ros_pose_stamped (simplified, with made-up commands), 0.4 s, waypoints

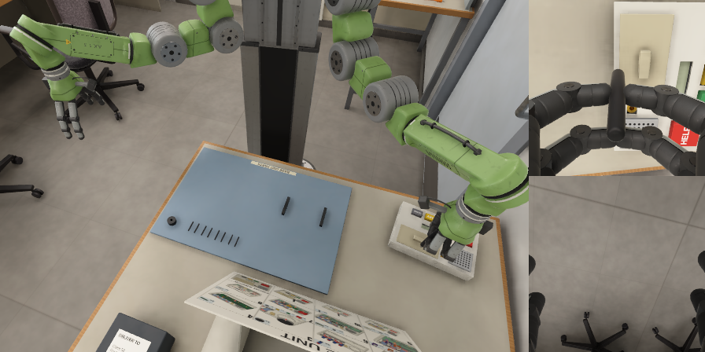R 336 -521 947, 0 0 -100, 99 11 0, 126, tips 18 -74 147, 18 74 147, -18 74 147, -18 -74 147. L 542 476 902, -1 -1 -100, -95 32 0, 5, tips 18 10 130, 18 -11 131, -18 -5 128, -18 5 129. Base. Camera 922 140 1579, -59 -12 -80, -19 98 0
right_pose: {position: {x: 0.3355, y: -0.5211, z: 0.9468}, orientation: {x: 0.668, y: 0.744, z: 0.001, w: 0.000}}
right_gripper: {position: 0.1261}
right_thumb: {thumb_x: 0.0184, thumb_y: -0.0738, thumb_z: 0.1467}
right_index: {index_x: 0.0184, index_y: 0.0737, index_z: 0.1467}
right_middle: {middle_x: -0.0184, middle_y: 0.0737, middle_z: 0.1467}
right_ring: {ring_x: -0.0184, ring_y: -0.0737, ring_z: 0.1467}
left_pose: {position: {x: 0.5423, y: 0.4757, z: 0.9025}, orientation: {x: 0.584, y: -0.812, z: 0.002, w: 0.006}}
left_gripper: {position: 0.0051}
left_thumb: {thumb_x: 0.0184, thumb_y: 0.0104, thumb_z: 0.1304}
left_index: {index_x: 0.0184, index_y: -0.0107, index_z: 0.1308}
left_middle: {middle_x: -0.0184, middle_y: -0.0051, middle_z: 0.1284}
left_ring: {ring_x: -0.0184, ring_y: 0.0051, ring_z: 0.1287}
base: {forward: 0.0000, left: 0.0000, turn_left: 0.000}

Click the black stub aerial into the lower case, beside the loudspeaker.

right_pose: {position: {x: 0.3355, y: -0.5205, z: 0.9471}, orientation: {x: 0.668, y: 0.744, z: 0.001, w: 0.001}}
right_middle: {middle_x: -0.0184, middle_y: 0.0736, middle_z: 0.1467}
left_pose: {position: {x: 0.5403, y: 0.5405, z: 0.8879}, orientation: {x: 0.590, y: -0.807, z: -0.002, w: 0.001}}
left_gripper: {position: 0.0000}
left_thumb: {thumb_x: 0.0184, thumb_y: -0.0047, thumb_z: 0.1194}
left_index: {index_x: 0.0184, index_y: 0.0143, index_z: 0.1125}
left_middle: {middle_x: -0.0184, middle_y: 0.0152, middle_z: 0.1132}
left_ring: {ring_x: -0.0184, ring_y: -0.0151, ring_z: 0.1136}
